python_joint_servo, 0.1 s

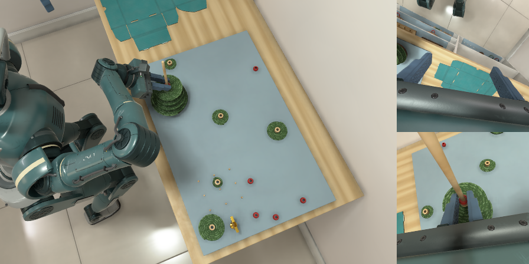R joints 130 26 -117 126 -109 88 120, 463 -138 145, 70 -31 -64, -40 -92 0, 16. L joints 160 45 -110 102 -36 111 -121, 287 209 345, 0 0 -100, 0 100 0, 110. Torso joints 259. Base. Camera 259 -613 1116, 19 27 -94, 82 -58 0
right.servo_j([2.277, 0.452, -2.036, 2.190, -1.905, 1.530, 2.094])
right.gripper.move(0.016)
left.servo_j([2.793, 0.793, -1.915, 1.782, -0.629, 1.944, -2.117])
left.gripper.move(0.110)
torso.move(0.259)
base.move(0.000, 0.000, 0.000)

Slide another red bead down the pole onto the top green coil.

right.servo_j([2.273, 0.461, -2.034, 2.193, -1.907, 1.524, 2.098])
right.gripper.move(0.034)
